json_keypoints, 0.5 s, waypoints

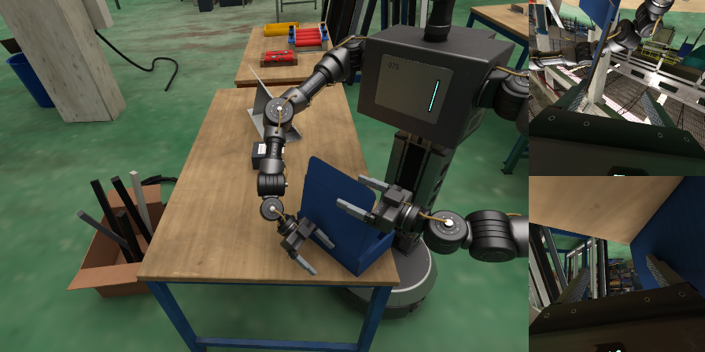R 583 71 848, -20 82 -53, -97 -24 0, 100. L 526 109 1111, 16 -99 0, 99 16 -1, 94. Base. Camera 995 406 1633, -44 -62 -65, -77 64 -9
{"right": {"points": [607.1, -27.5, 911.5, 641.4, 85.6, 848.0, 524.7, 56.9, 847.5]}, "left": {"points": [507.3, 227.0, 1111.5, 582.4, 117.4, 1110.9, 469.6, 99.6, 1112.1]}, "base": [0.0, 0.0, 0.000]}

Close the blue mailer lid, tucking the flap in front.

{"right": {"points": [608.0, -27.0, 910.8, 642.3, 86.1, 847.2, 525.4, 57.4, 847.0]}, "left": {"points": [466.4, 228.0, 1062.4, 536.9, 115.5, 1066.5, 424.2, 102.2, 1055.8]}}
